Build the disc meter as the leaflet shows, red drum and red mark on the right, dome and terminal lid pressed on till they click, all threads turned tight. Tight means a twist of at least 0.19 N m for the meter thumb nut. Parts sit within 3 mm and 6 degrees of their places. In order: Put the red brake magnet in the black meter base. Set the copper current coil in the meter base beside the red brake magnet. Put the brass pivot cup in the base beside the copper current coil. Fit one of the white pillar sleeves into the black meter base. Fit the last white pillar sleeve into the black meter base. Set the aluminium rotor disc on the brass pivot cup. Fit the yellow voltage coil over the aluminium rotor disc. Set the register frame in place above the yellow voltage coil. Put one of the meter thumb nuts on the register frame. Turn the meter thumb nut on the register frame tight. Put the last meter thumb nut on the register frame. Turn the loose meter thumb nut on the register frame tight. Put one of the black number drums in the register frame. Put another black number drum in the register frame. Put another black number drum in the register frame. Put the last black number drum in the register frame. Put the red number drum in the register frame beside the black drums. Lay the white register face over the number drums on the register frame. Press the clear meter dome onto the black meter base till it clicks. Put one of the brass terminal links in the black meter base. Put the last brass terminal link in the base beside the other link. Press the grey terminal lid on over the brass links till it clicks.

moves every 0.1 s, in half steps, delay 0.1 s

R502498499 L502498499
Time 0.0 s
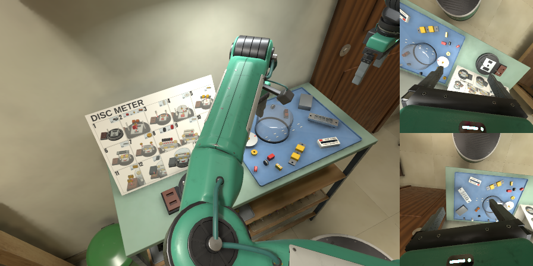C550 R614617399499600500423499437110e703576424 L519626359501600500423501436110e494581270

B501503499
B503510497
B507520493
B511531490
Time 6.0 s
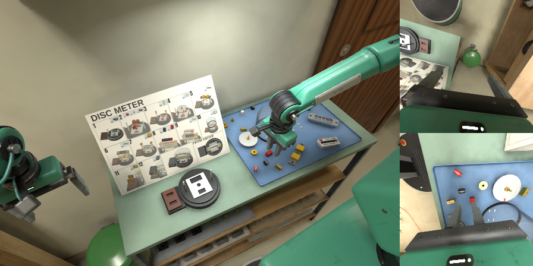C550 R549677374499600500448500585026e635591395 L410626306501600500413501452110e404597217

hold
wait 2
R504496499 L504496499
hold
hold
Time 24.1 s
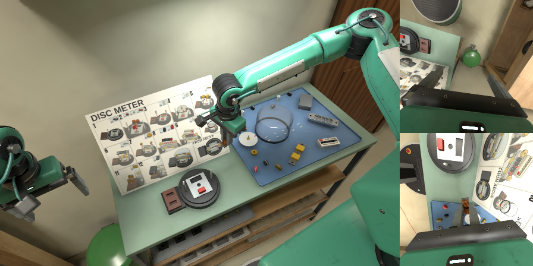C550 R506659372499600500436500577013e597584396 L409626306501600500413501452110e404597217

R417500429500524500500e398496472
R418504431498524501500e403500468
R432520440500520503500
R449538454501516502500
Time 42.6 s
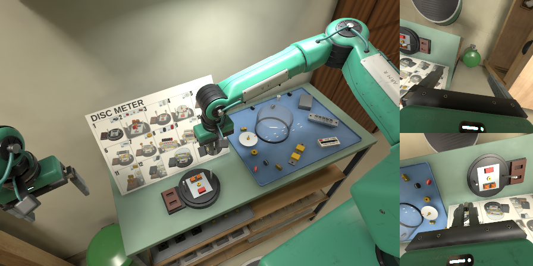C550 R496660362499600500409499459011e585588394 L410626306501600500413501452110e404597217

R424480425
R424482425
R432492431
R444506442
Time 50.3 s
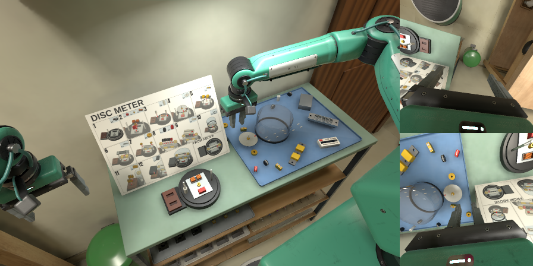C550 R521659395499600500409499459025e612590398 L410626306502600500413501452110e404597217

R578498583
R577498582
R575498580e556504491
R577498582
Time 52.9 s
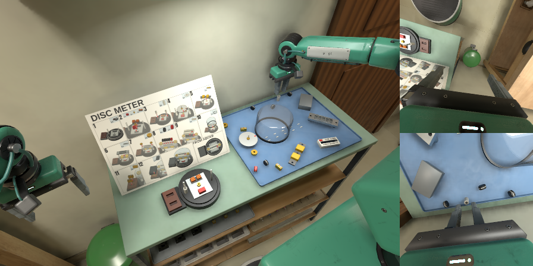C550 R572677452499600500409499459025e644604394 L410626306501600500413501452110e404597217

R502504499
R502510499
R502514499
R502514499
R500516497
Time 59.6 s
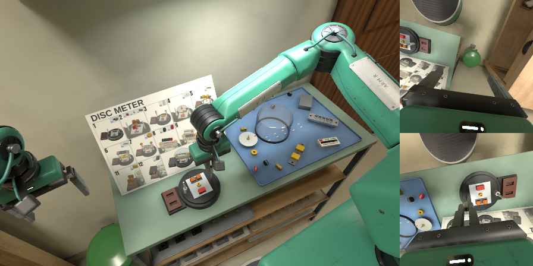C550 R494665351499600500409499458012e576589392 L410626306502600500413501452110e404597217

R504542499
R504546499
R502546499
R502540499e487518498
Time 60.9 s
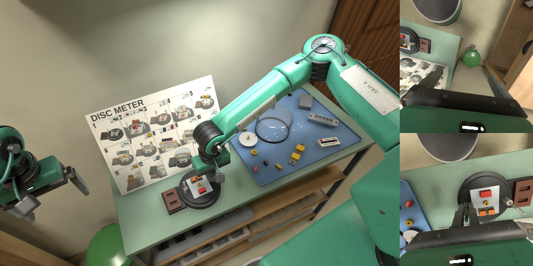C550 R495680351499600500409499458013e574597392 L410626306501600500413501452110e404597217

R503498500
R503488500
R503470500
R503444500
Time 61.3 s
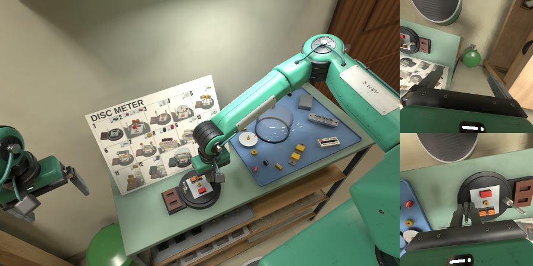C550 R495679351500600500409499458018e574597392 L410626306502600500413501452110e404597217

R504418499
R516420515
R537450542
R555482563500502500500
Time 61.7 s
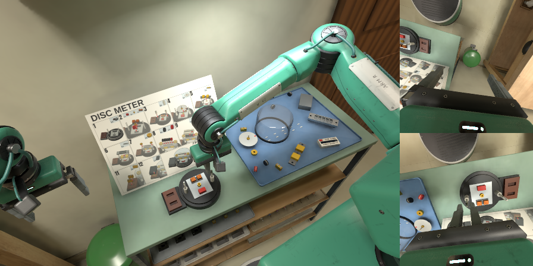C550 R496665352499600500409499458018e578589393 L410626306502600500413501452110e404597217

R564508574e581506523
R567520580e581512520
R567524577e577516515
R567524577e580518513
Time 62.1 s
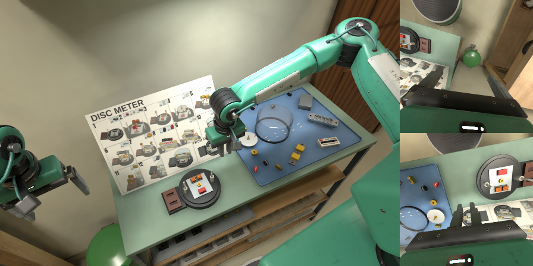C550 R508665367499600500409499459018e595590397 L410626306501600500412501452110e404597217

R565524578e579516508
R565522578
R566522575
R558520566
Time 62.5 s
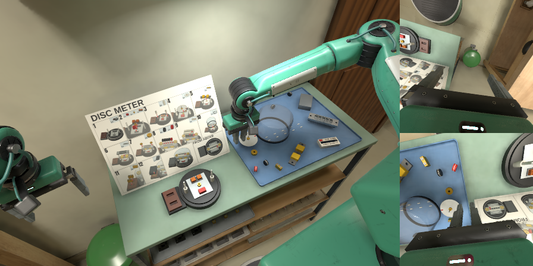C550 R522670384499600500409499459018e612593399 L410626306502600500413501452110e404598217

R542514548
R525506529
R512502511
R503500500500502500500
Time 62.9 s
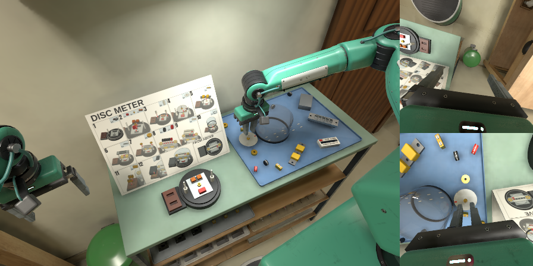C550 R531674395499600500409499459018e622596399 L410626306501600500413501452110e404597217

hold
R502498499
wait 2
R503504497
R504510499
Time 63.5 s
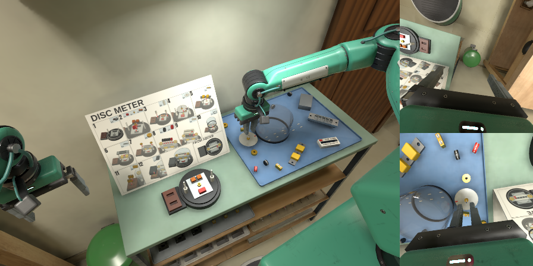C550 R531674396499600500409499459018e622596399 L410626306502600500413501452110e404597217

R503514500
R503514500
R502516499
R502520499
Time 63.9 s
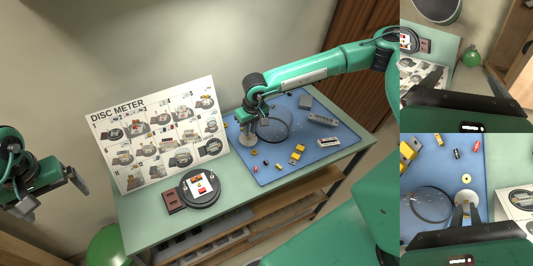C550 R531677396499600500409499459018e622598399 L410626306502600500413501452110e404597217

R502522499
R504522499
R504514499
R503506500
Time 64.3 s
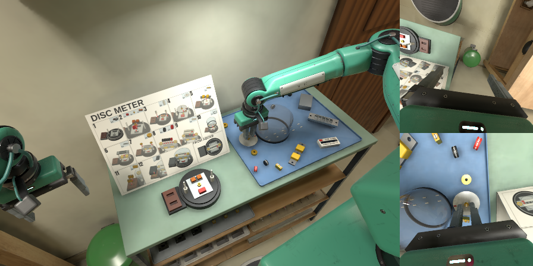C550 R531681396499600500409499459018e621600399 L410626306502600500413501452110e404597217

hold
hold
R502498499501500502496
hold
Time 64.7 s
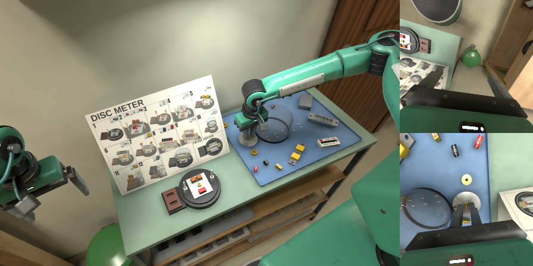C550 R531682396499600500409499459018e621601399 L410626306501600500413501452110e404597217

R503498497500500500496
hold
R502500499500500500497
hold
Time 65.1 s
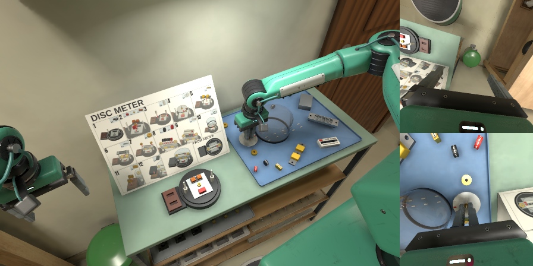C550 R531682396499600500409499459009e621601399 L410626306501600500413501452110e404597217

R503498500500500500497
Re497492500
hold
hold
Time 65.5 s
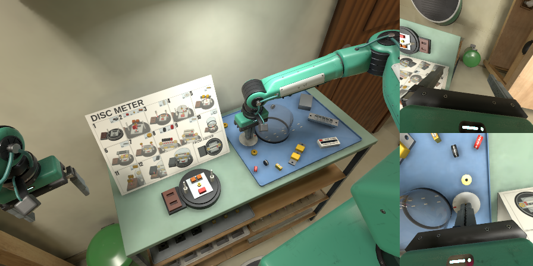C550 R531682396499600500409499459002e621600399 L410626306502600500413501452110e404597217

R503478500
R500454497500500500506
R492428488
R479418473
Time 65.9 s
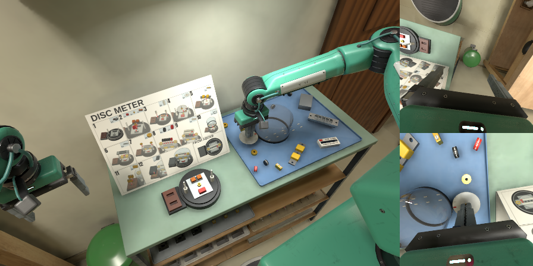C550 R531678396499600500409499459003e622598399 L410626306502600500413501452110e404597217

R455436452
R437460430e425472499
R428476420500498500500
R425478420
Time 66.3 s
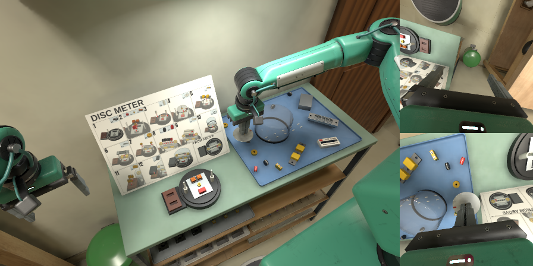C550 R522665386499600500409500459003e613591398 L410626306501600500413501452110e404597217

R426478418
R428476420
R428476420e407482478
R428478420498498501500
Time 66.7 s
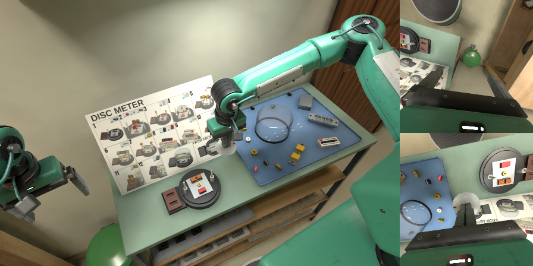C550 R506660369500600500409500459003e593588396 L410626306501600500413501452110e404597217

R426478418
R432482422
R445500437501498502500
R459524453
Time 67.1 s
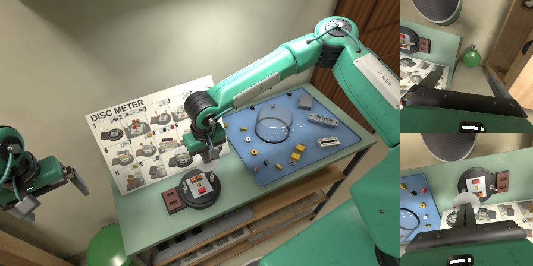C550 R490656351500600499409499458003e574585390 L410626306501600500413501452110e404597217

R479548476
R496560493e479530497
R503558500e491528502
R504546499e494524502
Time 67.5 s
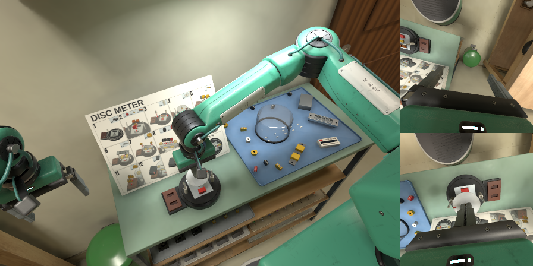C550 R483665345499600500410499457003e565589387 L410626306502600500413501452110e404597217

R503526497
hold
hold
hold
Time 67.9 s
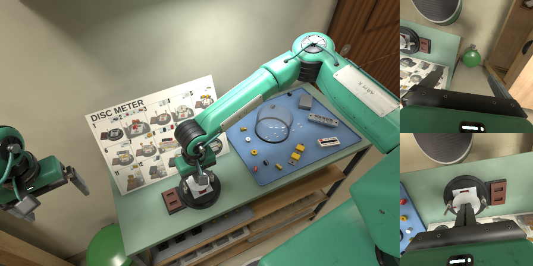C550 R484672345499600500410499457003e564593387 L410626306502600500413501452110e404597217

R506500500500502500500
R506504500
R504506499500502500500
R502506499
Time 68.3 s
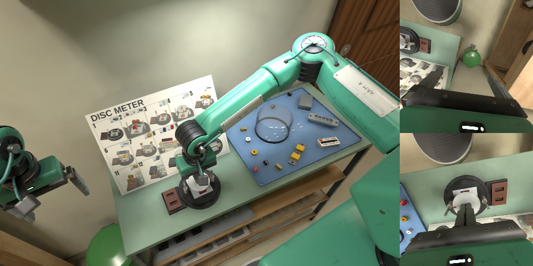C550 R484673345499600500409499458003e564593387 L410626306502600500413501452110e404597217

R502508499
R503508500
R503508500
R503508500
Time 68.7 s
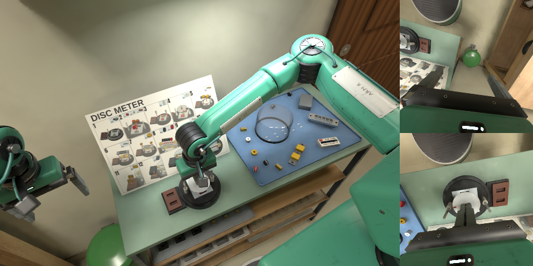C550 R484675345499600500409499458003e564594387 L410626306502600500413501452110e404597217

hold
hold
hold
R503500497500500500510
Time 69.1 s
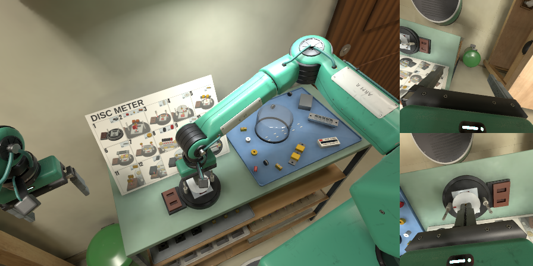C550 R484676345499600500409499458003e564595387 L410626306502600500413501452110e404597217

R503500497500500500506
hold
R503498500
R503488500
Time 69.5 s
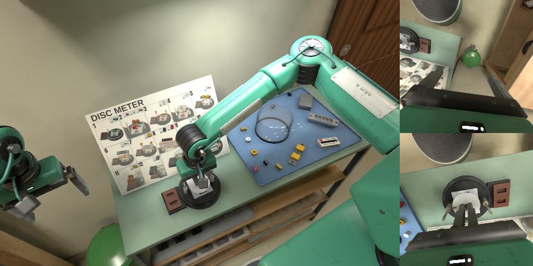C550 R484676345499600500409499458008e564595387 L410626306502600500413501452110e404597217

R503468500
R511444504500504500500
R526422509500508500500
R551426519500516500532
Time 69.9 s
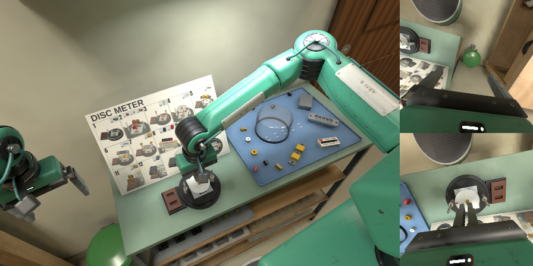C550 R485668346500600500408500460008e565591387 L410626306502600500413501452110e404597217

R579454530500524500500
R597486538500530500500e592482529
R601508540500532500500e595490526
R601518540500532500500e598500524
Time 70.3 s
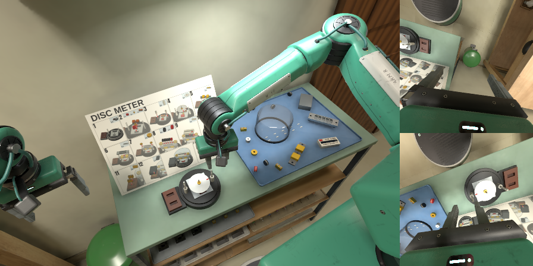C550 R502660353499600500403499478040e581584392 L410626306502600500413501452110e404597217

R601522537500532500500e601506521
R601522537500532500500e601508516
R601522537500532500500e604510510
R602522538499532498500e606514503
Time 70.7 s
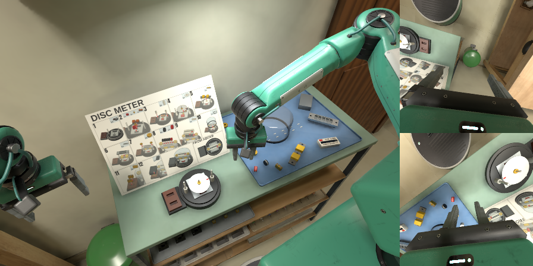C550 R523665361498600500400498501040e604585397 L410626306502600500413501452110e404597217

R602520538499532498500
R601520540502532499500
R599520538502532499500
R599522538500532500500e608518475
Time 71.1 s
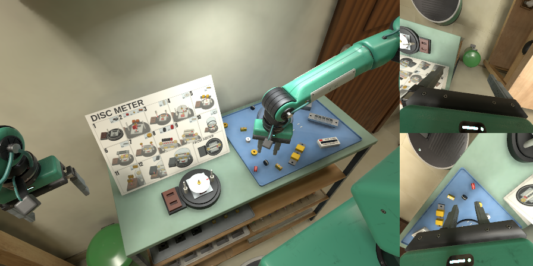C550 R545670370499600501403499525040e628588396 L410626306502600500413501452110e404597217

R601522537500532500500
R601522537500532500500
R598522537500530500500
R584518533500526497500
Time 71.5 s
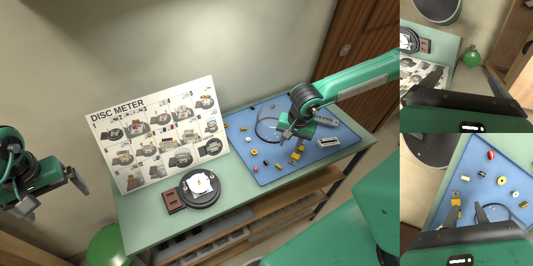C550 R566675378498600500412498548040e653593389 L410626306502600500413501452110e404597217

R562512523500520497500
R537508513502512499500
hold
hold
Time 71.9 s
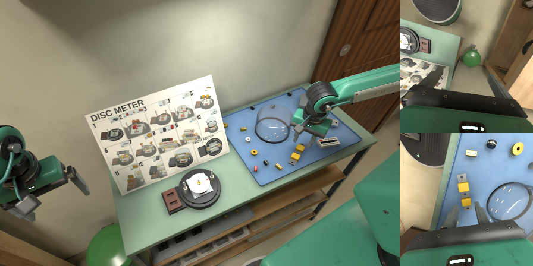C550 R577677383499600501419499558040e668599381 L410626306501600500413501452110e404597217

R500498500500500500500
hold
R502502499
R502508499e495496504
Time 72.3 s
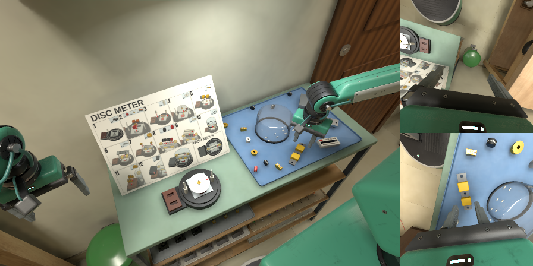C550 R577677383499600501419499558040e668599381 L410626306501600500413501452110e404597217

R502512499
R502512499
R502516499
R502518499
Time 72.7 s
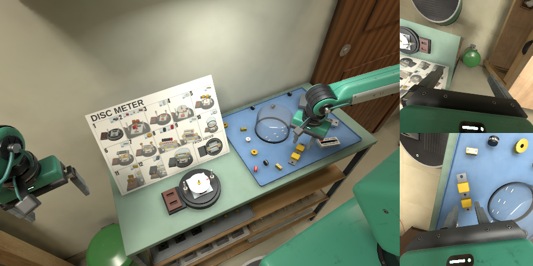C550 R577680383499600501419499558040e668599382 L410626306501600500413501452110e404597217

R502520499
R502522499
R502518499
R502510499
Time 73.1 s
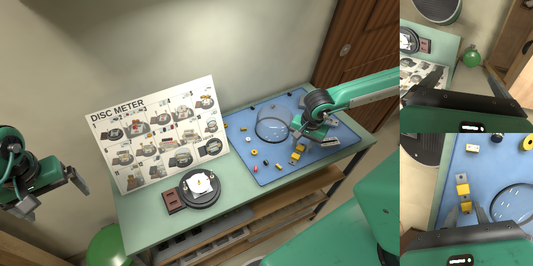C550 R577685383499600501419499558040e667600382 L410626306501600500413501452110e404597217

R502504499
hold
hold
R502498499500500500460
hold
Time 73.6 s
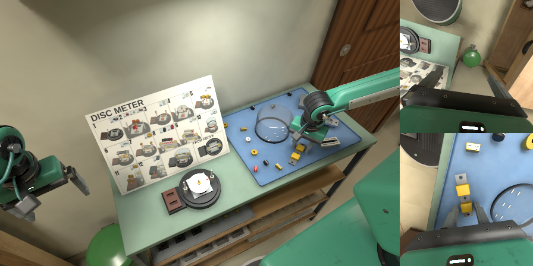C550 R577686383499600501419499558040e666601383 L410626306501600500413501452110e404597217

hold
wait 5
R499500498
hold
hold
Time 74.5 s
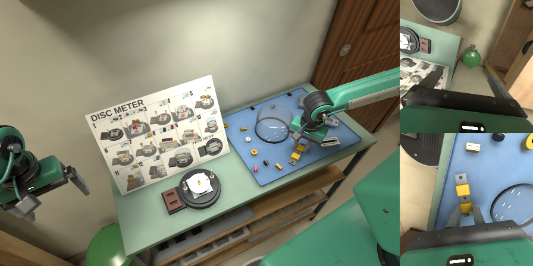C550 R577686383499600501419499558027e666601383 L410626306501600500413501452110e404597217

hold
R502480499
R499456498
R482432492500504500500e487468503
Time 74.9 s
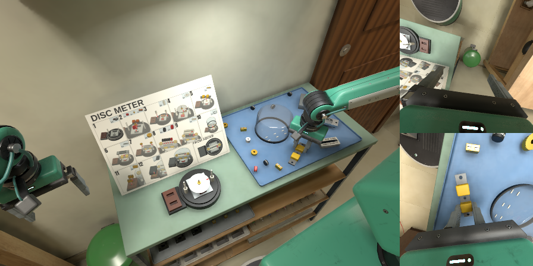C550 R577685383499600501419499558027e666601383 L410626306501600500413501452110e404597217

R461420483500508500500
R434432473500510500500
R413456464500514500500
R402474461500516500500e385462547
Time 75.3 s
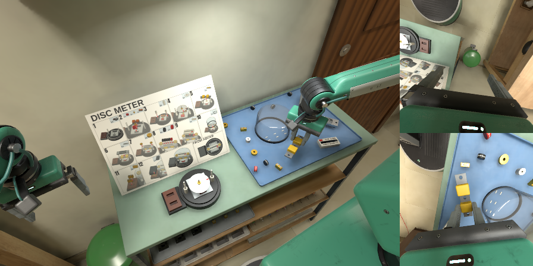C550 R569670380499600501422499562027e660593386 L410626306501600500413501452110e404597217

R401478459498518501500e380464538
R404478459498518501500e383472530
R404480459500516503500e384478522
R402480461501516502500e384480516
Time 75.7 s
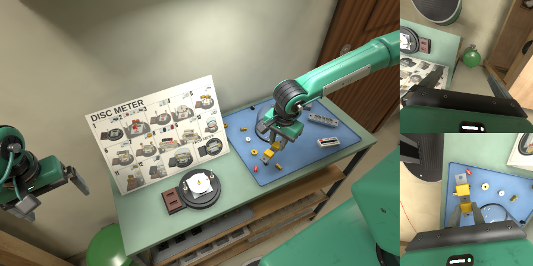C550 R548665371500600500430500572027e635586394 L410626306501600500413501452110e404597217

R401480459500516500500e383482509
R401480459498516501500e387482501
R404480459500516503500
R404478459500518503500
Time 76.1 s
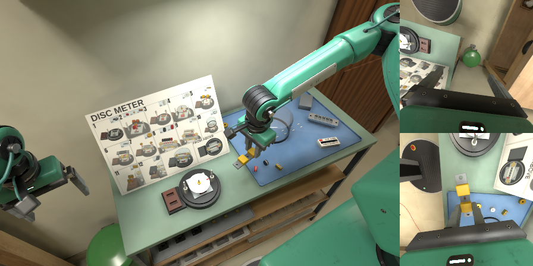C550 R526662362500600500439500580027e609581396 L410626306501600500413501452110e404597217

R405478461501518502500
R402478461501516502500e395490474
R403482462500516503500e402492469
R413492464498514501500e410500470
